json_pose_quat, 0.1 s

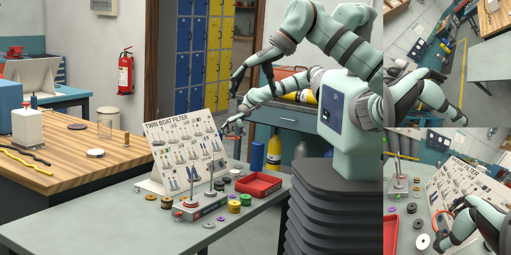R 311 -448 175, 0 42 -91, 100 0 0, 34, tips 13 8 93, 13 70 92, 5 38 53. L 428 384 523, 0 0 -100, -100 0 0, 81, tips 13 10 103, 18 -89 104, 3 -90 105. Base. Camera 670 1437 722, -9 -96 -26, -100 8 4
{"right": {"position": [0.311, -0.448, 0.175], "rotation": [0.153, -0.691, -0.691, -0.150], "gripper": 0.034, "thumb": [0.013, 0.008, 0.093], "index": [0.013, 0.070, 0.092], "middle": [0.005, 0.038, 0.053]}, "left": {"position": [0.428, 0.384, 0.523], "rotation": [0.001, -0.707, 0.707, 0.000], "gripper": 0.081, "thumb": [0.013, 0.010, 0.103], "index": [0.018, -0.089, 0.104], "middle": [0.003, -0.090, 0.105]}, "base": [0.000, 0.000, 0.000]}

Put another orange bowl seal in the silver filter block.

{"right": {"position": [0.326, -0.411, 0.181], "rotation": [0.156, -0.678, -0.703, -0.152], "gripper": 0.018, "thumb": [0.013, 0.018, 0.092], "index": [0.014, 0.060, 0.090]}, "left": {"rotation": [0.000, -0.707, 0.707, -0.001]}}
